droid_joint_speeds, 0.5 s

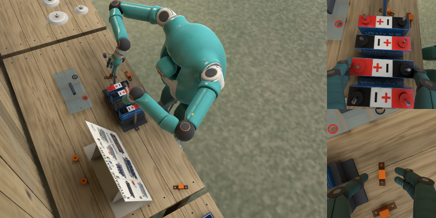R joints 59 66 -56 135 -123 95 7, 388 -229 68, 34 -12 -93, -33 -94 0, 58, tips 0 -38 146, 12 37 147, -12 37 146. L joints 82 55 -71 115 -88 60 -105, 402 29 102, 1 -45 -89, -100 -1 -1, 125, tips 0 74 145, 12 -68 147, -12 -68 146. Torso joints 481. Base. Camera 795 846 1493, -34 -42 -84, -87 48 11

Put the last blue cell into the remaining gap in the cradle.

[0.00, 0.00, 0.00, 0.00, 0.00, 0.00, 0.00, 0.53, 0.000, 0.000, 0.000, 0.000, 0.000, 0.000, 0.000, 0.000, 0.000, -0.03, -0.01, -0.02, -0.01, -0.03, -0.02, 0.00, 0.12, 0.000, 0.000, 0.000, 0.000, 0.000, 0.000, 0.000, 0.000, 0.000, 0.000, 0.000, 0.000, 0.000]
